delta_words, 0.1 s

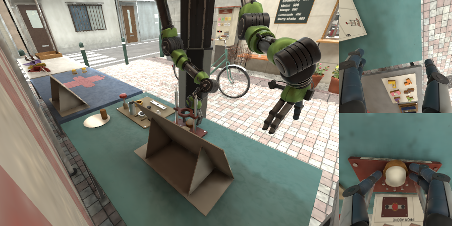R 102 524 756, -15 97 -21, 81 0 -59, 60, tips 0 -39 145, 12 38 146, -12 38 146. L 383 325 453, 0 100 0, 90 0 44, 126, tips 0 75 145, 12 -74 147, -12 -74 147. Base. Camera 1358, -2 52 85, 100 4 0

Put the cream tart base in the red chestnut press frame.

R right 4 down 1 away 5 tipnear 1 tipleft 1 open 1t500500500i500500500m500500500 L right 0 tipaway 0 B500500500
